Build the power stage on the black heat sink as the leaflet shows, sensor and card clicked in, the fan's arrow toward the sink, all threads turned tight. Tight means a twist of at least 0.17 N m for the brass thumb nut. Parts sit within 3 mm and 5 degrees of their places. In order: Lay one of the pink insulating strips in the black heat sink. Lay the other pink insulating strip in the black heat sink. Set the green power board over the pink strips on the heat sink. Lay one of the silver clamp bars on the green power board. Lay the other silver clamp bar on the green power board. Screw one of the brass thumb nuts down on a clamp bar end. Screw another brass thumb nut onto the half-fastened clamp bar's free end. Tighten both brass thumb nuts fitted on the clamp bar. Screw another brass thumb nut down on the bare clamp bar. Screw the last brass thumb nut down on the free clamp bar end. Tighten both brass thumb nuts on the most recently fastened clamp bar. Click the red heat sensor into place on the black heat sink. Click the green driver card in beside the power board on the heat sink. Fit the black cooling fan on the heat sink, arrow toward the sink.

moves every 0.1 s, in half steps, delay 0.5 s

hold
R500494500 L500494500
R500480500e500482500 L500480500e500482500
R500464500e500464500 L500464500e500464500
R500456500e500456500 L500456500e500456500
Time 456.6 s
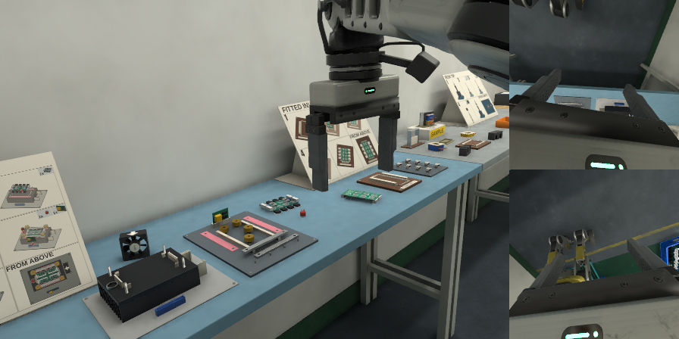C516 R674527465500600500585500552110e742480444 L534537376500600500415500448110e541492305

R500456500e500458500 L500456500e500456500
R500462500e500460500 L500462500e500460500
R500478500e501470502 L500478500e499472498
hold
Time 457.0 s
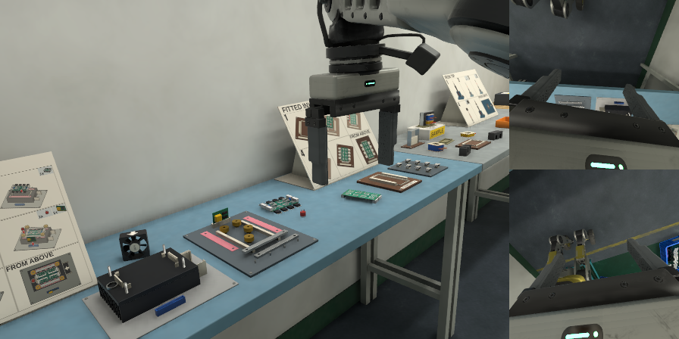C516 R674523465500600500585500552110e742476443 L534532376500600500415500448110e541488305

R500500500
hold
hold
hold
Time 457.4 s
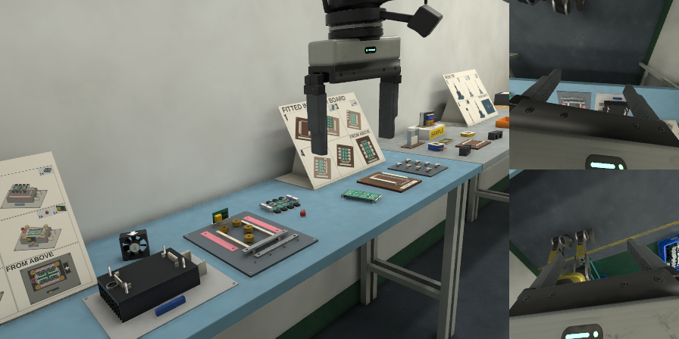C516 R674515465500600500585500552110e742468444 L534525376500600500415500448110e541480305

B500500503
B500500515
B500500532
R497500499 L499500498 B500500547
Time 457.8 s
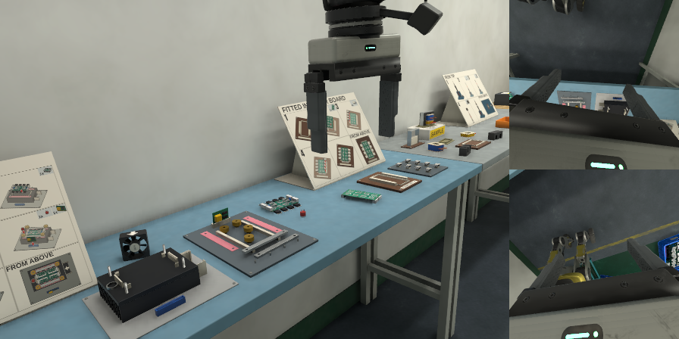C516 R674515465500600500585500552110e742468444 L534525376500600500415500448110e541480305

L499500496 B500500558
B500500564
B500500564
B500500559
B500500549
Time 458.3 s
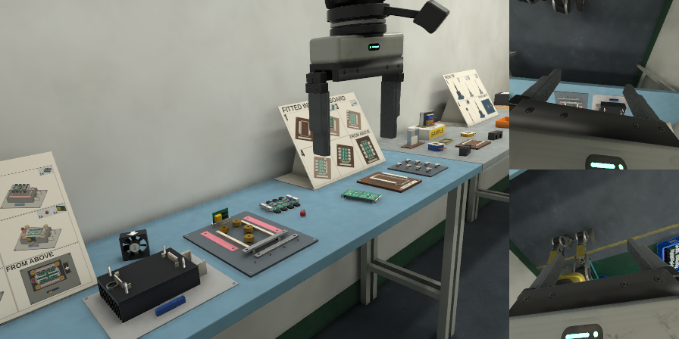C516 R667515466500600500582500558110e735468451 L533525368500600500418500442110e547480295

B500500535
B500500518
L500498502 B503500503
R502500502 L500498504 B512500495
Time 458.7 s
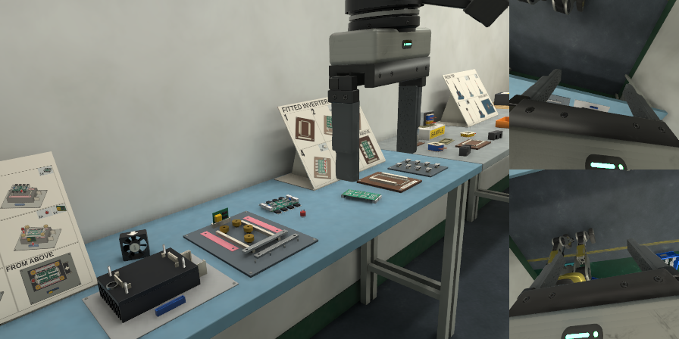C516 R647515467500600500569500572110e716467465 L534525345500600500431500428110e562480276

B524500491
B535500489
B545499486
L498502500 B553499483
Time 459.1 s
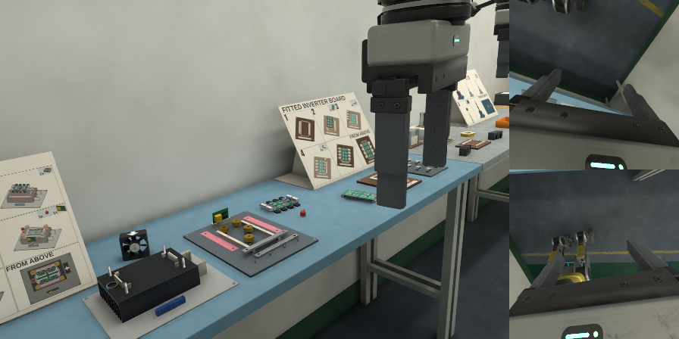C516 R638515466500600500562500578110e709467470 L537525334500600500438500422110e568480271

B558499481
B562499480
B564499480
L500500502 B563499480
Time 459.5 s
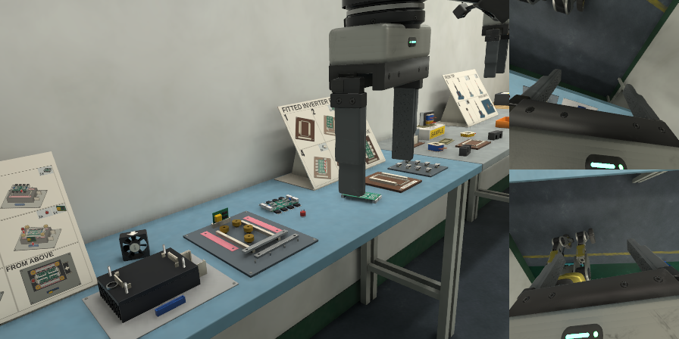C516 R632515474500600500565500576110e702468477 L527524345500600500436500424110e554480283

B560499481
B555499482
L502498498 B549499484
B540499487
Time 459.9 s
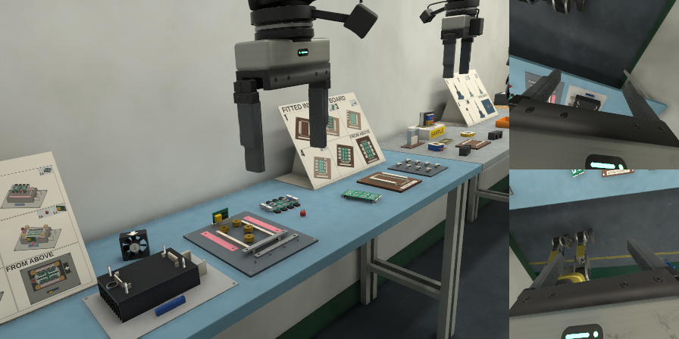C516 R618515492500600500569500572110e688468491 L506525370500600500431500428110e528480307

B530500490
B518500494
B507500498
hold
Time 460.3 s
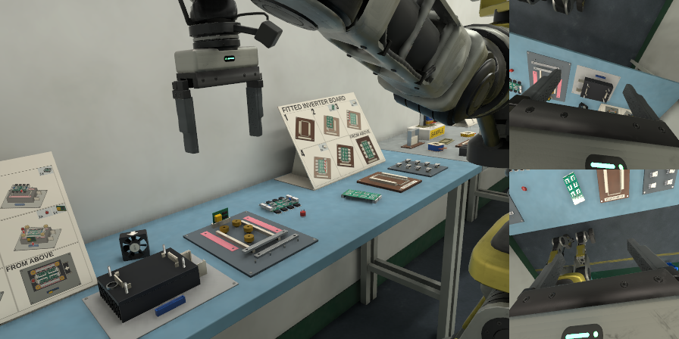C516 R606515511500600500573500568110e676468505 L486525395500600500427500432110e506480330

hold
hold
hold
hold
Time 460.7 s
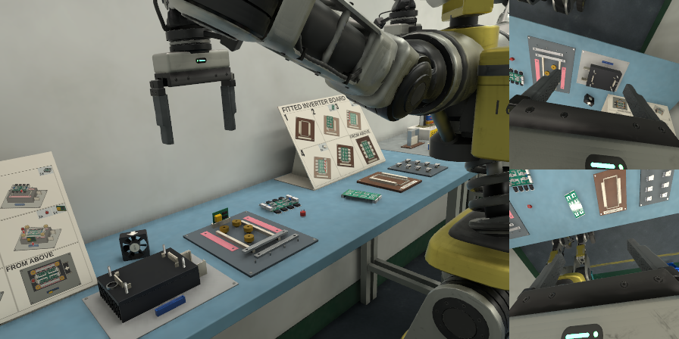C516 R601515520500600500575500566110e672468510 L478525407500600500425500434110e499480338

hold
hold
L500502500
L499506502503504497500
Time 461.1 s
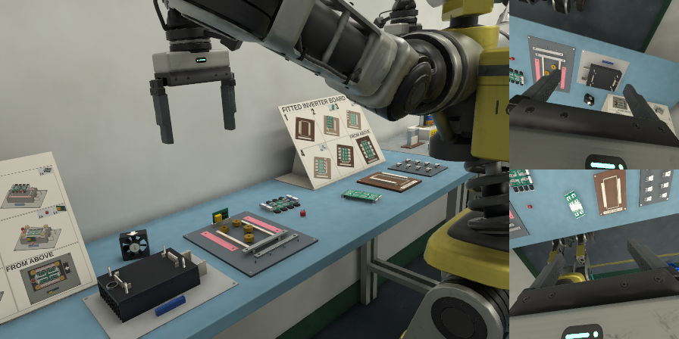C516 R601515519500600500575500566110e672468510 L479525407500600500425500434110e499480338

L497510505507508494500
L494516508509514494500
L495522512511518493500
L494528518514522490500
L495532522518528490500
L495538530520534489500e481550505
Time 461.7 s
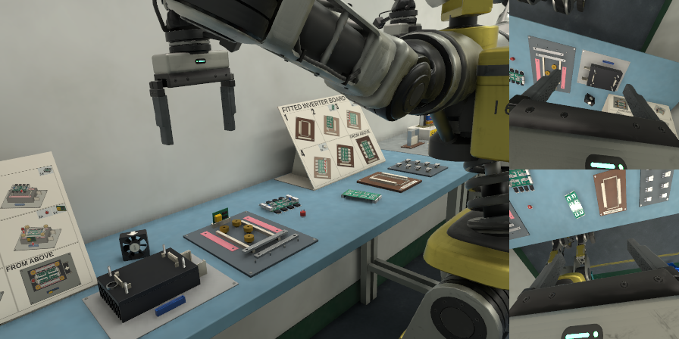C516 R601515519500600500575500566110e672468510 L478525407501600502424502435110e498482338

L499542539522538491500e474560512
L501546547525544492500e472560519
L507546556527548493500e469558526
L514548567527554493500e467562535
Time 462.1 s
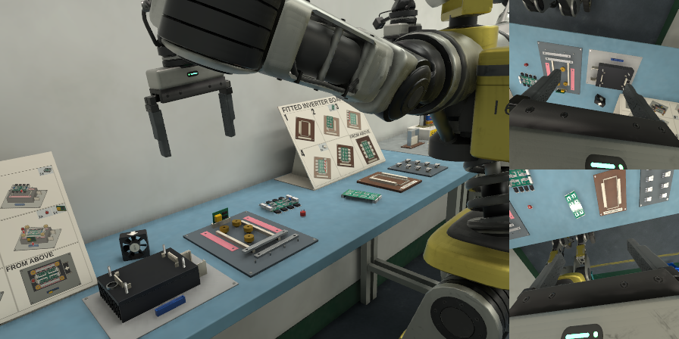C516 R601515519500600500575500566110e672468510 L477530410508599509417511446110e496488337

Re500496500 L518548576528558497500e464558548
L526548584529562501500e464548556
L534544589530568505500e464542566
L540540591529570508500e465536576
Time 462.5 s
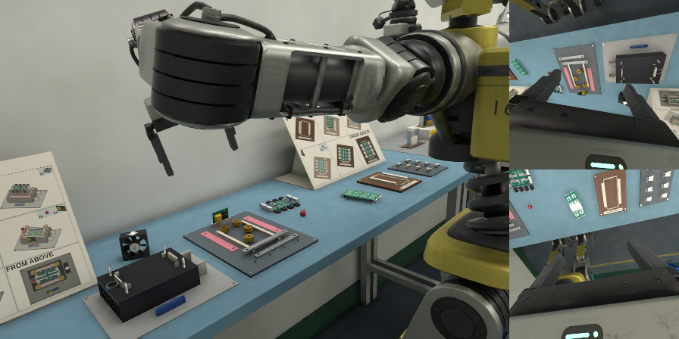C516 R601515519500600500575500566110e672468510 L477540419522595523406526481110e490503341

L547538592529572511500e468524582
L550536589528574516500e471512587
L551532582525576519500e475500592
L549530577522576522500e479490593
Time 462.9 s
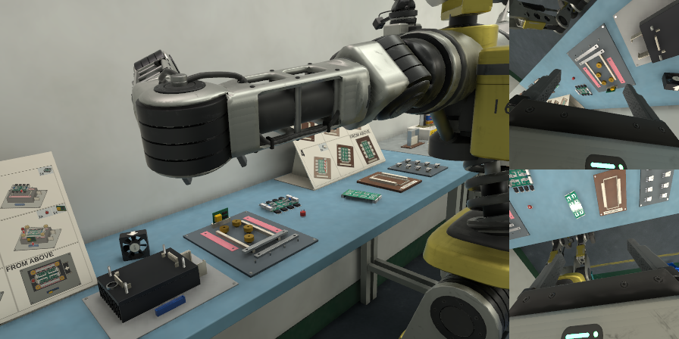C516 R601515519500600500575500566110e672468510 L482551437536589530409527530110e481515354

L545530569520574524500e485478594
L539528559519572526500e492470586
L531526550517570529500e497460583
L522524542513568530500e504458577
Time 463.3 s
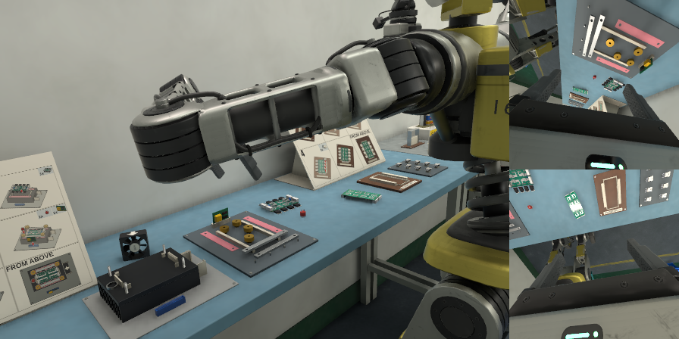C516 R601515519500600500575500566110e672467510 L491558454543586527434511574110e476518369

L512520534509564529500e507458570
L503520528505558530500e511454565
Re500506500 L493518524503554528500e515456556
L489510521502548526500e515456546
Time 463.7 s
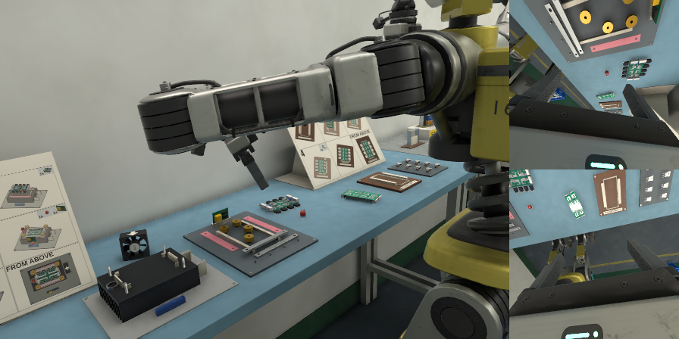C516 R601515519500600500575500566110e672468510 L502566471538591514492488599110e473512394

L485508516501540522500e518460541
L483502514501534520500e516464533
L483502508498528517500e514472525
L485500508499520513500e510478518
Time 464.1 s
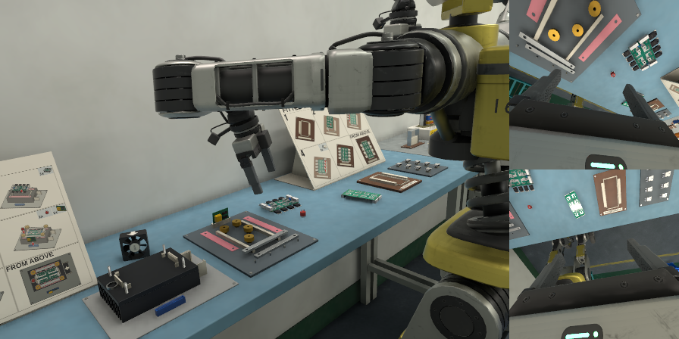C516 R601515519500600500575500566110e672467510 L504570479522598505542486590110e476502409

L489500505500514508500e507486511
L494500501499506506500
hold
L502500500500500500500
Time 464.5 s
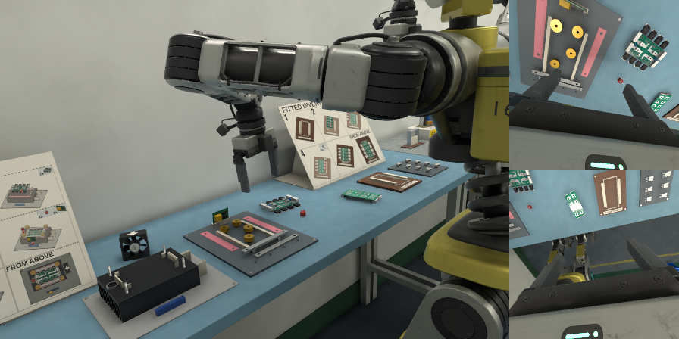C516 R601515519500600500575500566110e672468510 L501572482506600501568495573110e479494416

hold
hold
L500526500500500500460
L500552500500500500460
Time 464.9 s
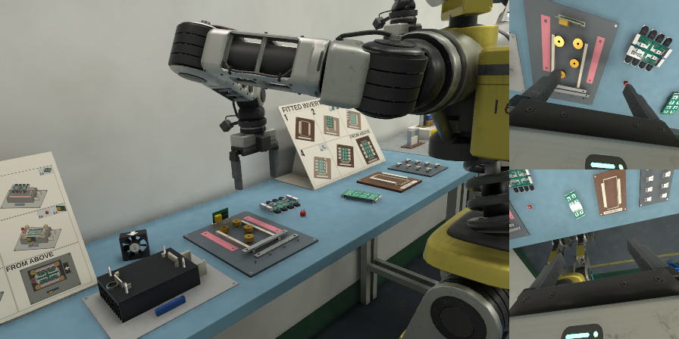C516 R601515519500600500575500566110e672468510 L499572483500600500574500567110e480492418

L500570500500500498460
L500574500500500498460
L500562500500500500462e503532514
L502544500e505516513
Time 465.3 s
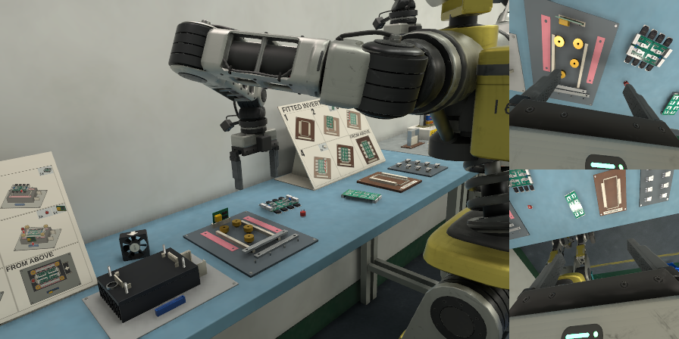C516 R601515519500600500575500566110e672468510 L499574483500600500574500567106e480493418

L500524500
L500508500
hold
hold
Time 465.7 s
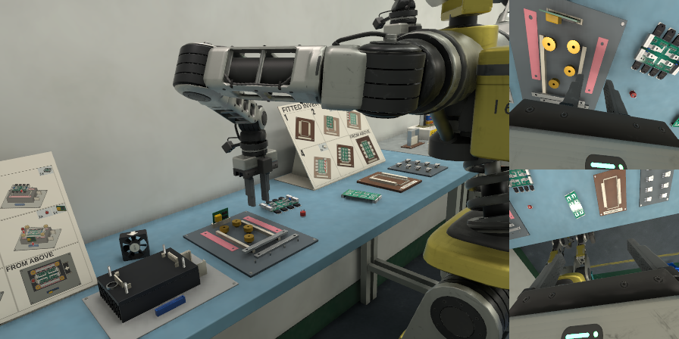C516 R601515519500600500575500566110e672468510 L499589483501600499574500567028e480502421

L500518502500500500497
L501536504
L500538502
L500528500
L502518500
